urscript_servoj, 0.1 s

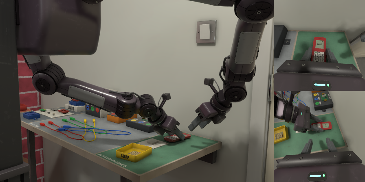R joints 78 52 -117 81 -20 28 -129, 537 -187 83, 15 67 -73, 98 -22 0, 48. L joints 24 3 -66 67 23 -43 -143, 568 -82 19, 74 -16 -66, -22 -98 0, 49. Torso joints 842. Base. Camera -376 -655 359, 76 63 -15, 64 -77 0
servoj([1.3645, 0.9016, -2.0452, 1.4124, -0.3565, 0.4938, -2.2532]) # right
rq_move(144) # right
servoj([0.4189, 0.0591, -1.1550, 1.1761, 0.4004, -0.7450, -2.4953]) # left
rq_move(142) # left
set_torso([0.842])
set_base([0.000, 0.000, 0.0000])

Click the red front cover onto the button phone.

servoj([1.3639, 0.9011, -2.0452, 1.4116, -0.3562, 0.4942, -2.2533]) # right
servoj([0.4182, 0.0583, -1.1594, 1.1718, 0.4066, -0.7386, -2.4941]) # left
rq_move(103) # left
set_base([0.000, 0.000, 0.0001])
